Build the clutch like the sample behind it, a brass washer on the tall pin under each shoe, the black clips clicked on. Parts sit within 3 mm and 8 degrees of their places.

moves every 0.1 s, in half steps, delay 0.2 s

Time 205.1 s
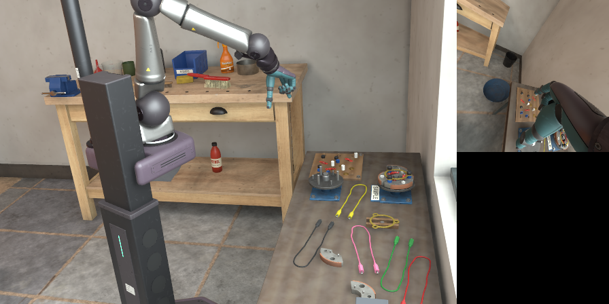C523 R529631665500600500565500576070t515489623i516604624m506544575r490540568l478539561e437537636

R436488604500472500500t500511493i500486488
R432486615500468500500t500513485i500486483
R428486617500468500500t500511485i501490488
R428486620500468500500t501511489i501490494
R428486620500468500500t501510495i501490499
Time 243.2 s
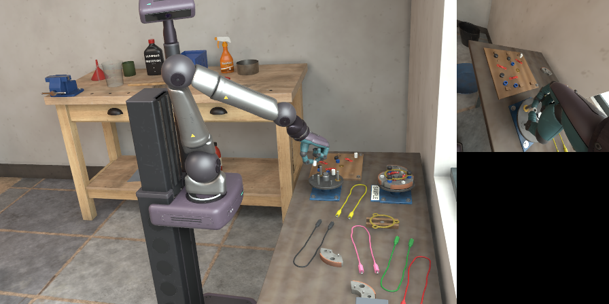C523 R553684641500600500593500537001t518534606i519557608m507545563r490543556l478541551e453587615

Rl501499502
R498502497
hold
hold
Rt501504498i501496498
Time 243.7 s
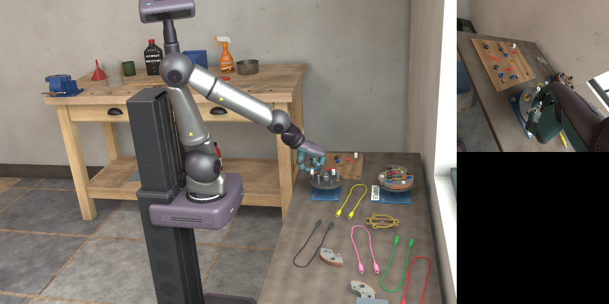C523 R550688637500600500597500526001t518534606i518557608m507544566r490542559l479540553e452586618

Rl500501500
R500500500m500501499l500501499
Rr500501499
hold
Rt500505498
Rm500500499r500500499
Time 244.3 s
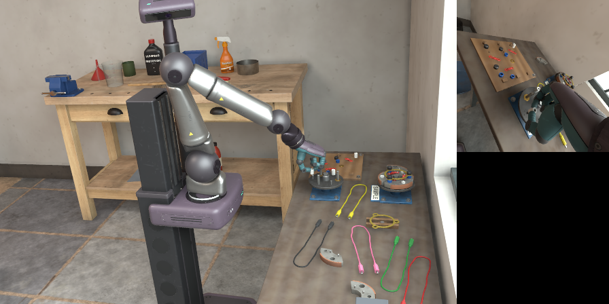C523 R550688637500600500597500526001t518534606i519557608m507545565r490542558l478541553e453586618

Rl500500499
Ri501495498
Rm500500499
R500502500t501505498r500501499
R502504499
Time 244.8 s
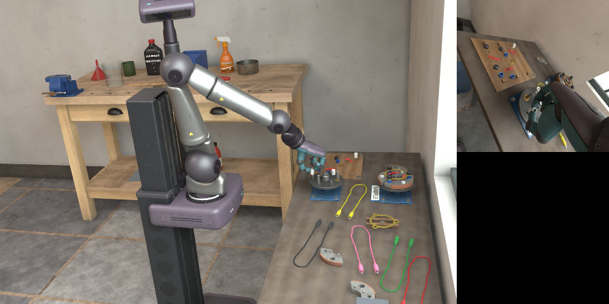C523 R551688637500600500597500526001t518535606i519557608m507545564r490542557l478541552e453586618

R503506498
R503506498i500495497
R502508496
R500510497
R499514498l500501499
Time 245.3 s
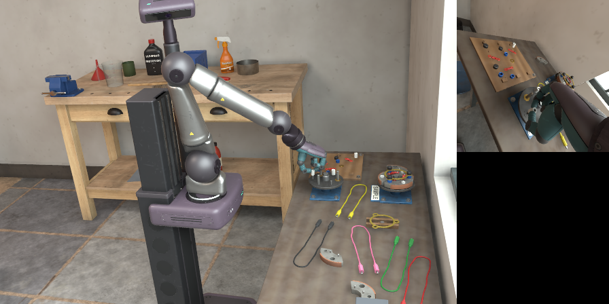C523 R551689637500600500597500526001t518534606i519556608m507545563r490543556l478541551e454586619

R498518501498502501500
R498516501t500502499i500498499l501500500
R500512500t500499500i500501500l500499501
R499506498500500500500t500497500i500503500
Rt500495500i499505500
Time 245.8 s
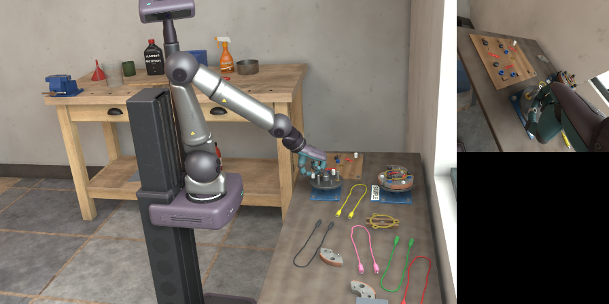C523 R551692637500600500597500525001t518534607i519556608m507545563r490543556l478542551e456586620

Rt500495501
Rt500499500i499504500m500499502r500499502l501500501
Rm500499506r500498503l500500503
Ri500502500r500497504l501499504
Rm500500506r500499505
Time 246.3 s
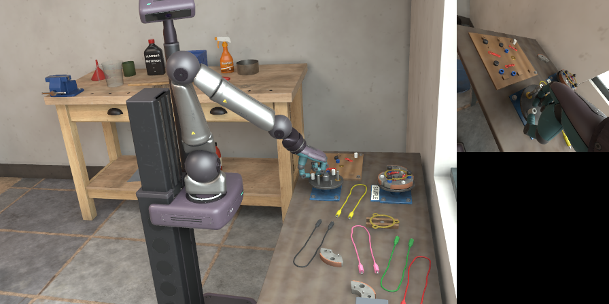C523 R551693637500600500597500525009t518529607i518562608m507544564r490543557l478541552e457586619

R498492501m500500505l501498504
R498482501m500500504r500500504l501499504
R499480498r500500502e483504493
R499486498m500500502r500500502e487506478
R499492498r500500502e492508464
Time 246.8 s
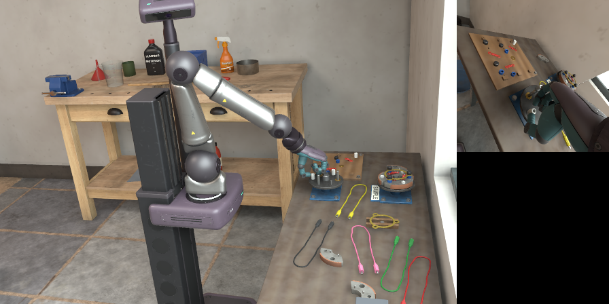C523 R551692637500600500597500525008t518530606i518564608m507543573r490541563l479539558e456586620

Re495508459
Re499510457
Re499512457
Re500514456
Re499514454
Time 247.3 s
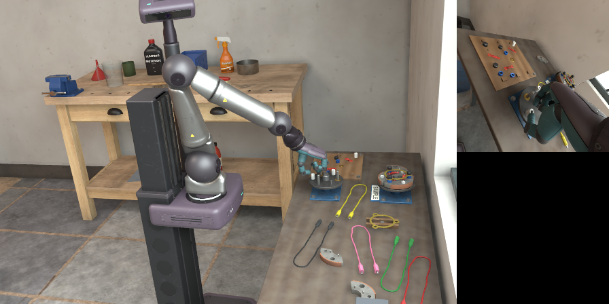C523 R551690637500600500597500525008t518530606i518564608m507543574r490541566l479539559e455587614

Re501516450
Re503518449
Re503522446
Re504524443
Re506528439
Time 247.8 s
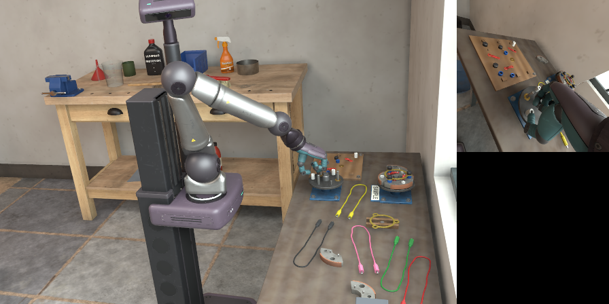C523 R551690637500600500597500525008t518530606i518564608m507543575r490541566l479539559e455590604

Re507532434
Re509538430
Re511546426
Re515552421
Re517560417
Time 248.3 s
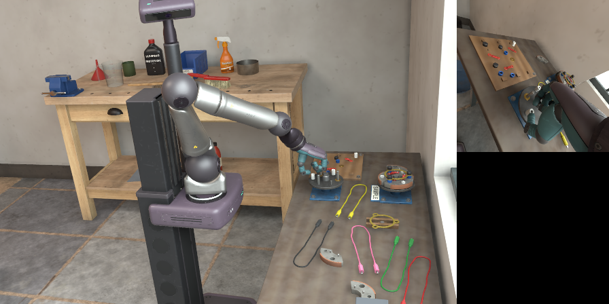C523 R551690636499600500597501525008t518530606i518564608m507543575r490541566l479539559e456596592

Re523570415
Re526578413
R500498500t500498500i500502500e532586414
R502478503499506498500t499496500i499504500e524562441
R505450507499516498500e509520481
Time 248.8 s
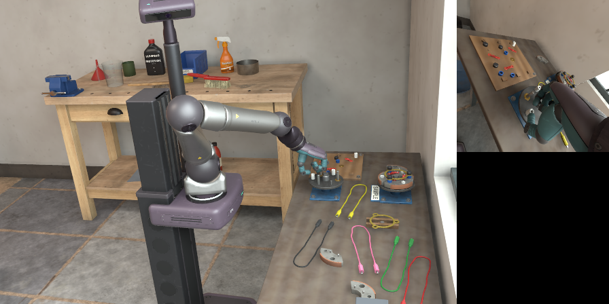C523 R551690636500600500597501525008t518530606i518564608m507543575r490541566l479539559e460608575

R514422520499530498500e508468529
R525404539500540500500
R544408562500548500500
R560426585500552500500e564400631
R568450592500550500500e576410642
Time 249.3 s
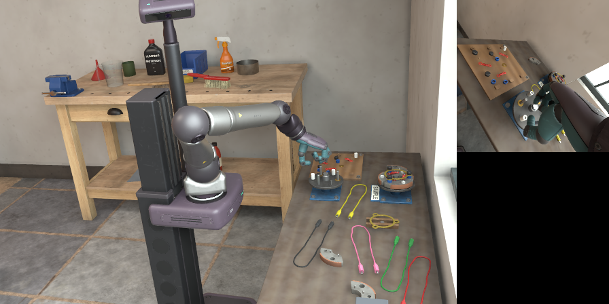C523 R553682638500600499599500516014t517526606i517568608m507543575r490541566l479539559e463611573

R566472590500546497500e569422650
R562484584500542497500e561436648
R557496577499538496500e563458630
R554506572499536496500e577484598
R550516567500534497500
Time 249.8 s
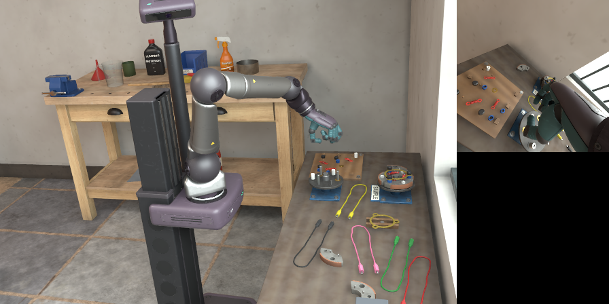C523 R566671655499600500598501479014t517526606i517568608m507543575r490541566l479539559e477593600

R550540567500538497500
R550566567499542498500
R544596562499548498500e644558562
R533614550499550498500e637566565
R522616534499546498500e612564558
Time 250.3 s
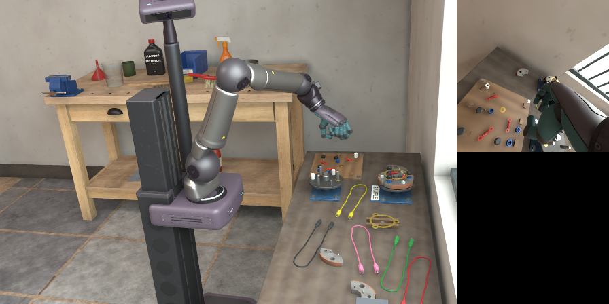C523 R577676669500600500589500455014t517526606i517568608m507543575r490541566l479539559e496594616

R509604520499538498500e586556549
R501572509499526498500e555540532
R500540503
R497516500
hold
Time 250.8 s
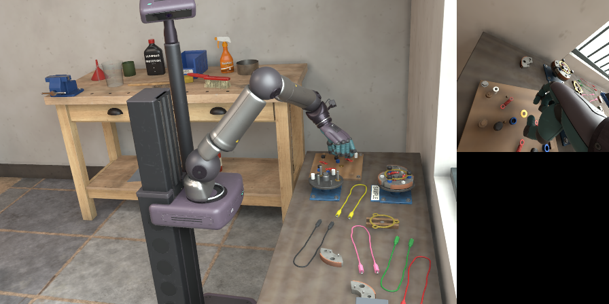C523 R582697676501600499572499431014t517526607i517568608m507543575r490541566l479539559e517606626

hold
hold
R498518497
R498534497
R498538497
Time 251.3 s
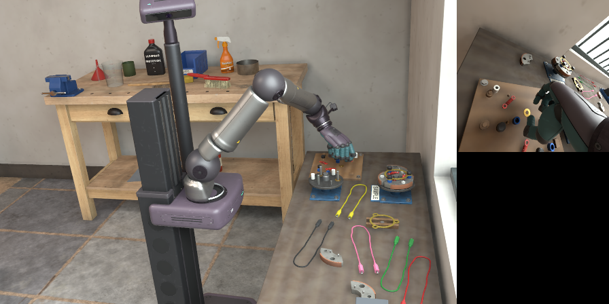C523 R582699676501600499570499429014t517526607i517568608m507543575r490541566l479539559e519607627

R496530498t501505500i501495500
R496518498
Ri501495500
Rt500502500i500495500
Ri500495500
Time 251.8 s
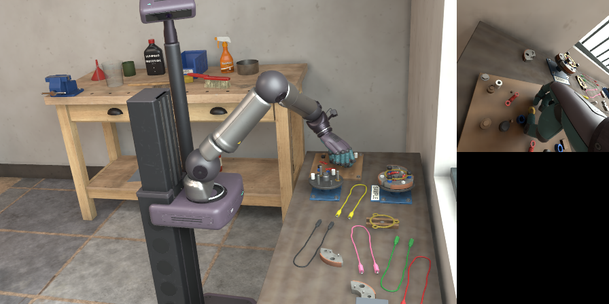C523 R582704676501600499570499429009t518529607i518564608m507543575r490541566l479539559e521609628

Rt500502500i500495500
Ri500498500
Rt500501499m500500499r500500499
Rt500503498i500497498m500500497r500500497l500500498
Rt500505498i501495498
R497494500t500504498m500500497r500500497l501500497
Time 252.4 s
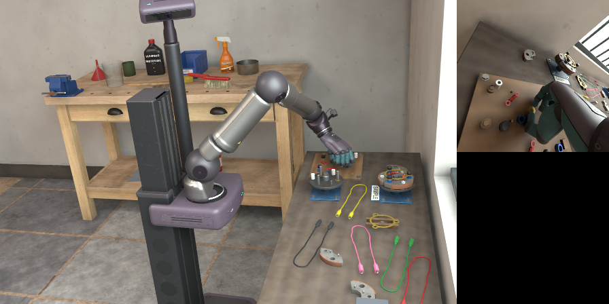C523 R581705676501600499570499429005t518531606i518560608m507543574r490541566l479539559e521609628

R498480497t500503498i501495498m500500497r500500497
R495456493t500502498m500500497r500500497l501501498e481484491
R491430487i501496498m500500497r500500497l500500498e466470483
R481412469m500500497r500500497l500500498e443456472
R467406450m500500497l500500498e420444463
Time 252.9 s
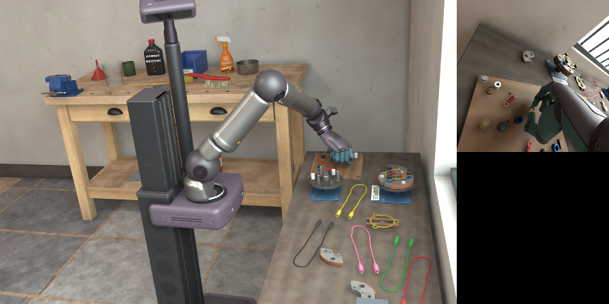C523 R581701676501600499570499429005t518532606i518560608m507544569r490541561l479540555e520608628

R454416425m500500497r500501498l500501498e398438457
R443432406e381436457
R434456393e370440465
R429474386m500501499r499501499l500501499e363444480
R428488384e357450499
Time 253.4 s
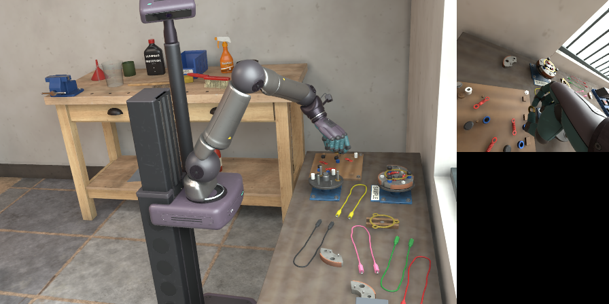C523 R575686665501600499570499429005t518532606i519560608m507544565r490541558l479540553e504597620

R428496382501502502500e354454525
R429502383r500501500e351460559
R429506386e355468607
R439514401
R451520420
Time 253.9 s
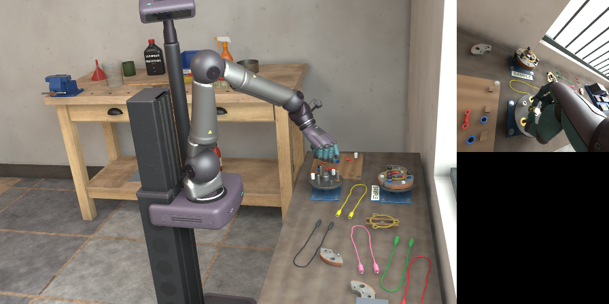C523 R562683642501600500570500429005t518532606i519560608m507545564r490542557l478541552e475587620

R469516446
hold
hold
R497500495500500500500t499501499
hold
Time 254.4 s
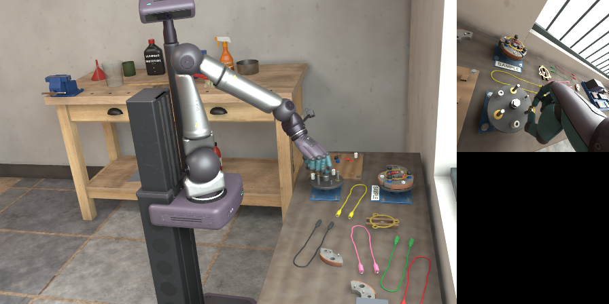C523 R553686627500600500570500429005t518532606i519560608m507545564r490543557l478541552e459584640

hold
R499500496
R500502493
R500504493
R498508494
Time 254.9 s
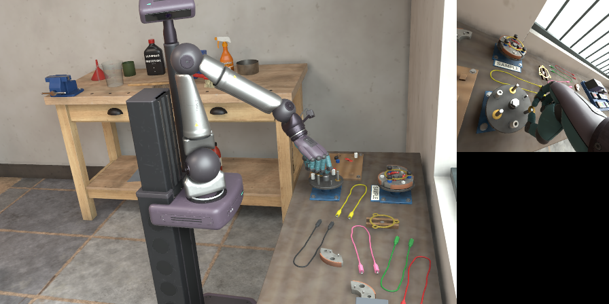C523 R553686627500600500570500429005t518532606i519560608m507545564r490543557l478541552e459584640

R499510496
R498510497
R498516497
R497522500
R499526498
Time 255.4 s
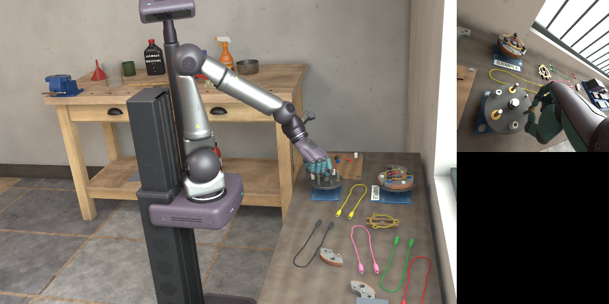C523 R553688626500600500570500429005t517532606i519560608m507545564r490543557l478541552e460584636

R499528498t500503499i500494498
R499526498
R500524500t500502499i500496498
R498518501t500501499i501499499
Rt500499499i501502499
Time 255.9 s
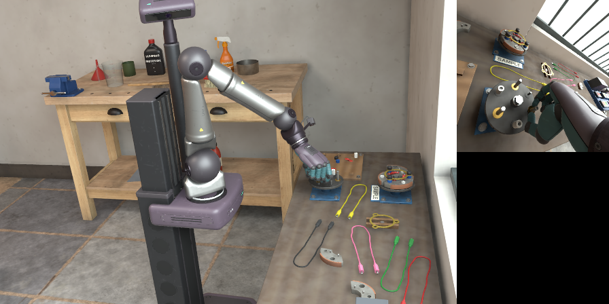C523 R553693626500600500570500429005t518532607i518559608m507545564r490543557l478541552e465585626

R497504500t500496500i500504500
Rt500495500i500505500
R499500498t500497500i499505500m500499504r500500502l500499502
Rm500500506l500499503
Rm500500506r500497504l500499503
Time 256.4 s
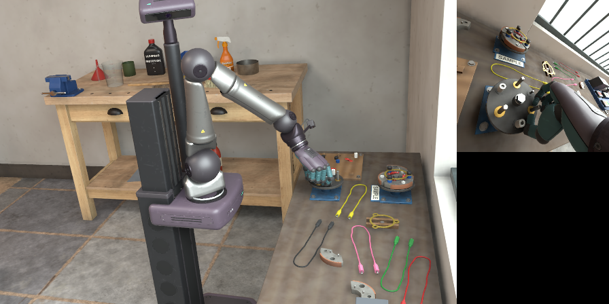C523 R553695626500600500570500429011t518528607i518564608m507545564r490543557l478541552e468585622

Rm499500506r500499503l501498503
R497496500l501498503
R497488500r500500502l501499503
R500476500t500502500i500499500m500500502r500499504l500500503
R506456508500498500500t500509497i501492497m501500500r500499503l500501501
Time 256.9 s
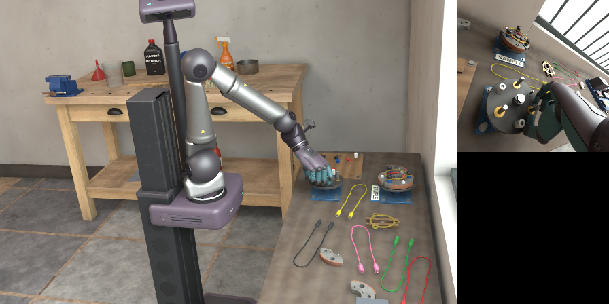C523 R553695626500600500570500429012t518527606i518566608m506544573r490541562l479538557e468585622

R515442521500494500500t500503500i500497500m500500501r500500503l500501502
R534448552500480500500t501511495i502489495m500500499r500500499l500501500e497500500
R555464581500466500500t500497501i500501501m500500501r500500501l500500501
R571480600501454502500i499503502
R578492609500450500500
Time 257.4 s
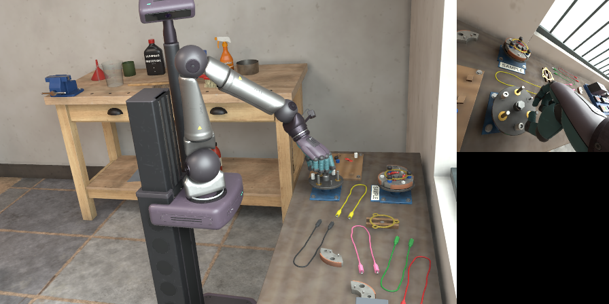C523 R557686631500600500574500433000t518536604i519558605m506544574r490540565l478539559e463584630

R578498614500448500500e615538421
R577500615500446500500e618544441
R578502614500446500500e616548457
R578502614502448499500e615550472
R579500615502448499500e614554485
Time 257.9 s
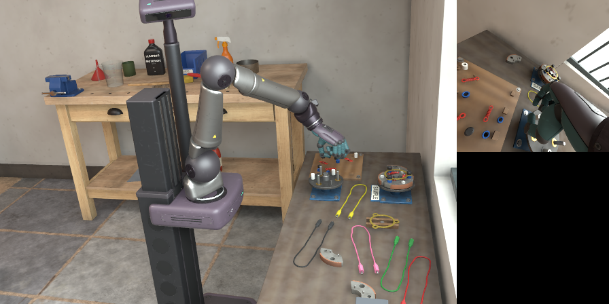C523 R570684651499600500591500459008t518530606i518563608m506544575r490540566l478539560e482590613

R577500615502448499500e611558495
R577500615502446499500e609564501
R577506612502446499500e607568510
R572522606502448499500e606576515
R565544596500450497500e599578518
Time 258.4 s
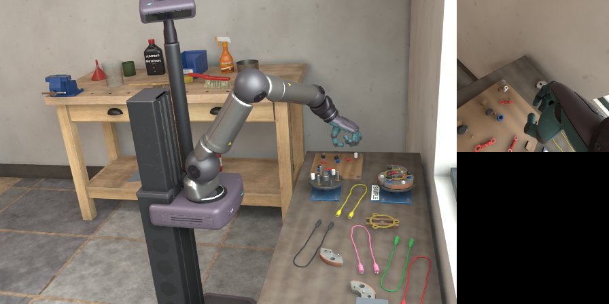C523 R588685676499600500600501498008t518530606i518563608m506544575r490540566l478539560e505601609

R545560571500464497500e580568519
R528566544
R512550521502490499500
hold
hold
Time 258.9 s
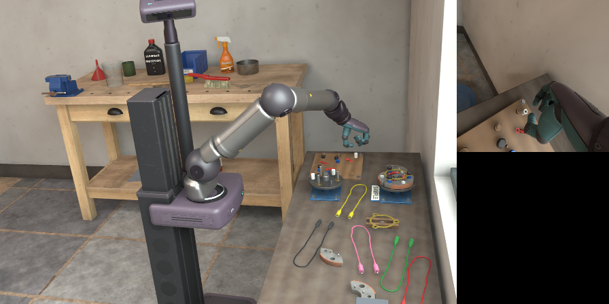C523 R598694692499600499597501524008t518530606i518563608m506544575r490540566l478539560e523615613

R497502500
hold
hold
hold
hold
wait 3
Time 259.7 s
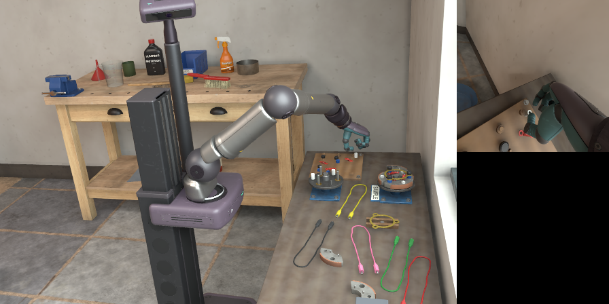C523 R599697693499600500597500526008t518530606i518563608m506544575r490540566l478539560e525617613

R497512495500502500500
R497524495499502498500
R497530495
R498526497t500504501i501495500
R498518497
Rt500504500i501495500
R499504498t500503500i501495500
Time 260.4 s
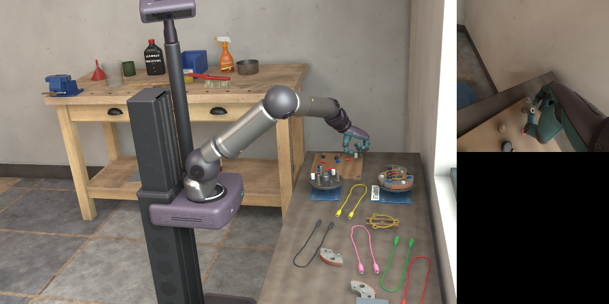C523 R599701692500600500597500525007t518531606i518563608m506544575r490540566l478539560e526617614

Ri500495500
Rt500499499i500498499m500500499r500500499
Rt500501498i500497497m500500497r500500497l501500497
Rt501503497
Rt501505498i501496498m500500497r500500497
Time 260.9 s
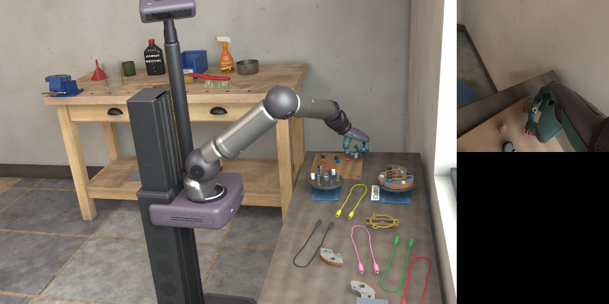C523 R599702692500600499597500525001t518534607i519557609m506544574r490540566l478539560e526617614

R497496500t500503499m500500497r500500497l501501497
R497488500t500502499i501497499m500500497r500500497
R496474498i500497499m500500497
R494446492t500502499m500500497r500501498l500501499
R489422481e469476478
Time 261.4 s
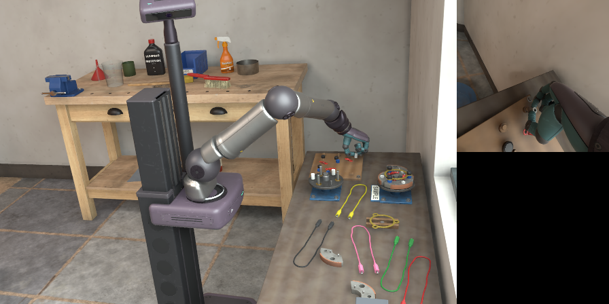C523 R599703692500600499597500525001t518534606i519557608m507544570r490540562l479540556e526617614

R476408456e447464457
R459406428e427456439
R444422400e405452425
R434442383e393456419
R429466372t500503499i501496498r499501499l500500499e387466416
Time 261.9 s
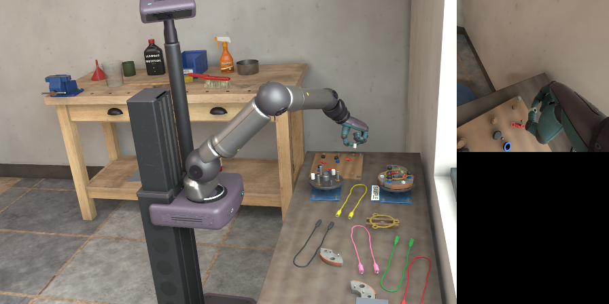C523 R596689686500600500597500525001t518534606i518557608m507544567r490541559l479541554e518611609

R426482368i501495498m500501499e384476416
R425492367t500504498i501495497m500501498r500501498l500500498e382486417
R424498365t501505498i501494497m500500497r500501498e381498418
R424500365t501506497m500500498r500501498l500501498e379510416
R424504365m500500498e378524418
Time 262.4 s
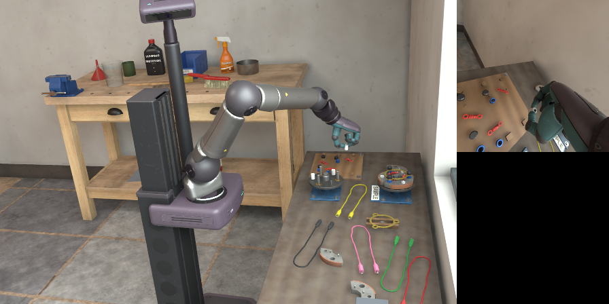C523 R584681664501600500597499525001t518534606i519556608m507544566r490542559l478541553e496605592

R424510365m500501499r500501499e379536419
R427518370i501494496e384546423
R439530389e404544438
R453538416t500505498i501495497
R470532450t500503499i501496498
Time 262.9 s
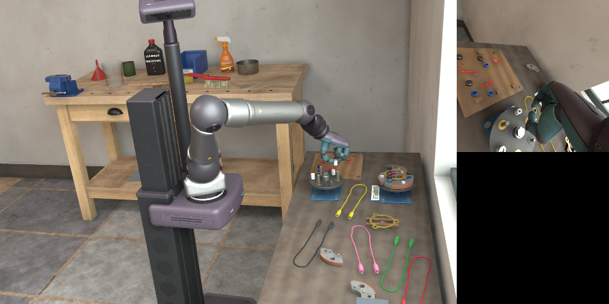C523 R569683635500600500597500525002t518534606i519556608m507545563r490543556l478542551e472609575

Rt500502499i501497498m500499502r500499501l501499501
Rm500499503r500499502l501499502
hold
Rm500500502r500500502
hold
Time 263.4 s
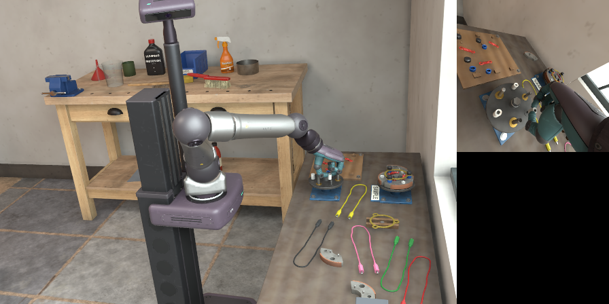C523 R563688624500600500597500525001t517534606i519556608m507545564r490542557l478541551e463614570

hold
hold
R498500501
R500500503
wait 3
R502502499
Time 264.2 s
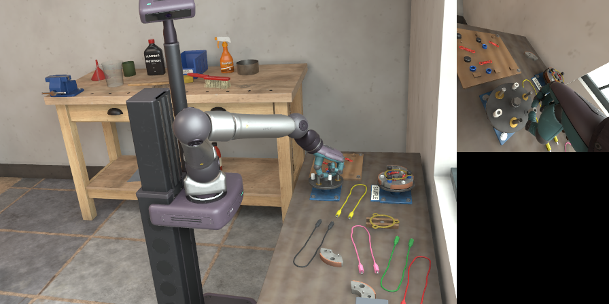C523 R563688624500600500597500525001t517534606i519557608m507544566r490542559l479541553e464614570

R504504499
R504504499
hold
R502504499
R503506498
R502508499
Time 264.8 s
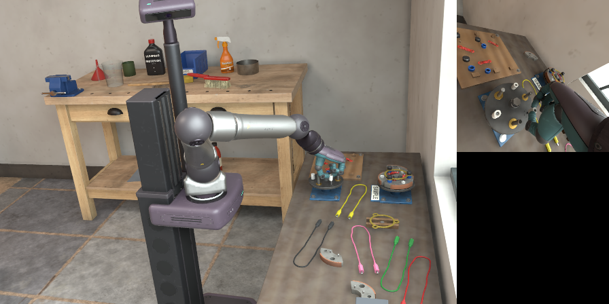C523 R564689624500600500597500525001t517534606i519557608m507544566r490542559l479541553e465614570

R500510500
R498514501
R498518501t501501499i500498499l500500501
R498514501502500499500t500501500i500499500l500500501
R498510501t500499500i500501500l500500499
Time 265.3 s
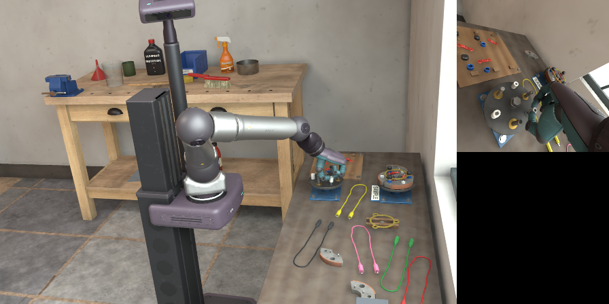C523 R564691624500600500597500525001t517534606i519556608m507544566r490542559l479541553e466614570

Rt500497500i500503500l500500499
Rt500495501i500505500
Rt500496501
Rt499499500i499504500m500500502r500500502l500500502
Rt500501499m500499505r500498503l501499504
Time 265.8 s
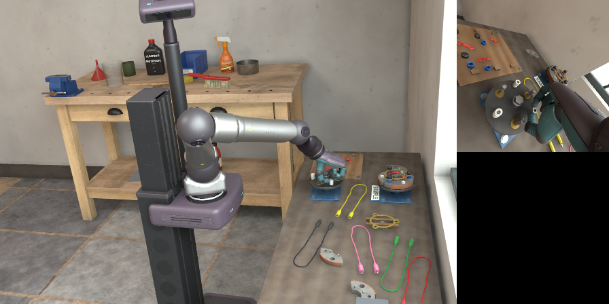C523 R564693624500600500597500525006t518531607i519559608m507544566r490542559l478541553e466614570

Rm500500505r500499504l500499503
R498494501m500500505r500498503l500500503
R498478501r500499503l500500502
R499456498r500500502
R498430487m500500501r500500502l500500501e476512490
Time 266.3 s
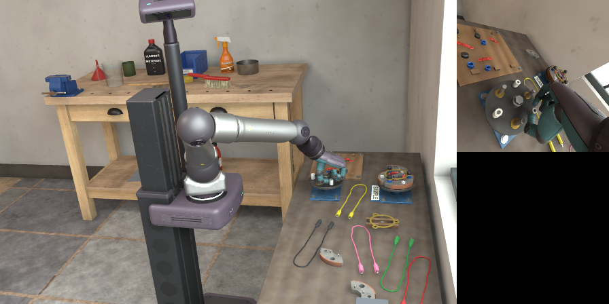C523 R564693624500600500597500525008t518530606i518563608m507544571r490541563l478540556e466614570

R495414469l500500501
R493426441
R489450422l501499501
R491474435
R494488460
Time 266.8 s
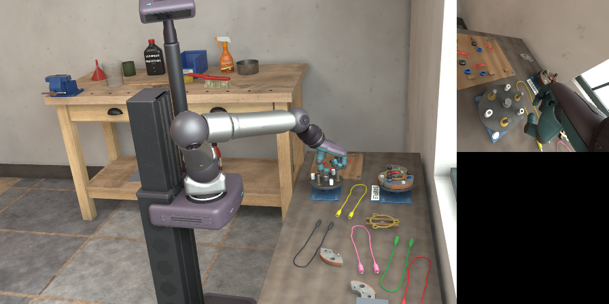C523 R564681620501600500597499525008t518530606i518563608m507544574r490540566l478540559e461616568

hold
hold
hold
hold
hold
